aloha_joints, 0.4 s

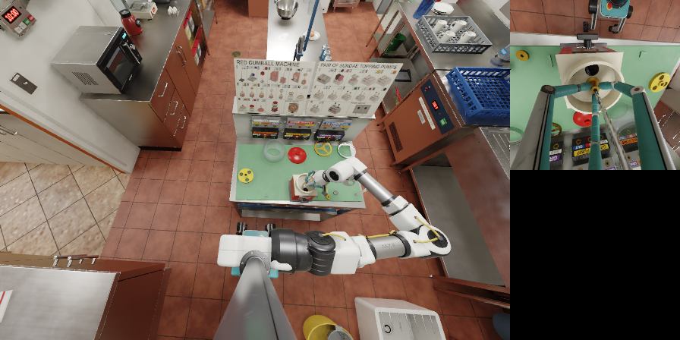R joints 42 85 -53 122 -93 69 152, 385 -292 1063, 15 22 -96, 44 86 27, 17, tips 0 -15 199, 13 7 200, -12 8 200. Torso joints 525. Base. Camera 32 -8 2027, 40 3 -92, 6 -100 -1
[0.741, 1.491, -0.921, 2.124, -1.620, 1.197, 2.647, 0.10, 0.000, -0.015, 0.199, 0.013, 0.007, 0.200, -0.012, 0.008, 0.200, 0.525, 0.000, 0.000, 0.000]

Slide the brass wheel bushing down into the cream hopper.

[0.742, 1.488, -0.921, 2.123, -1.621, 1.202, 2.649, 0.16, 0.000, -0.021, 0.199, 0.018, 0.011, 0.200, -0.018, 0.011, 0.200, 0.525, 0.000, 0.000, 0.000]
